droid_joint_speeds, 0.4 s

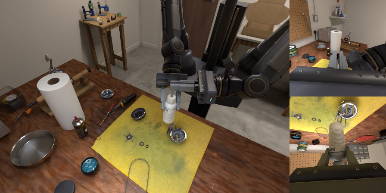R joints -33 25 -10 114 47 -6 -62, 534 -1 167, 70 40 -59, -50 87 0, 42. L joints -7 25 -2 105 90 52 47, 530 -1 264, 40 -91 -11, -92 -40 -1, 6. Torso joints 530. Base. Camera 913 147 594, -60 -41 -69, -56 83 0

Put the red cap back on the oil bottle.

[0.00, 0.00, 0.00, 0.00, 0.00, 0.00, 0.00, 0.67, 0.02, 0.03, 0.00, 0.01, 0.02, 0.01, -0.05, 1.00, 0.000, 0.000, 0.000, 0.000]
